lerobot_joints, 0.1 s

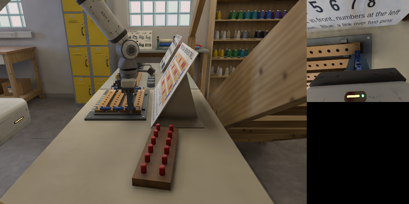R joints -29 40 104 0 36 29, 529 263 42, 1 0 -100, 1 -100 0, 15. Torso joints 536. Camera 636 -512 348, -2 94 -35, 100 2 -1
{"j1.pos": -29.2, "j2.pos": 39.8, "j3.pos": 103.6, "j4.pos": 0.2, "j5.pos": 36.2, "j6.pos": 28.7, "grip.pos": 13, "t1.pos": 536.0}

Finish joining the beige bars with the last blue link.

{"j1.pos": -29.2, "j2.pos": 39.8, "j3.pos": 103.5, "j4.pos": 0.2, "j5.pos": 36.3, "j6.pos": 28.7, "grip.pos": 26, "t1.pos": 535.9}
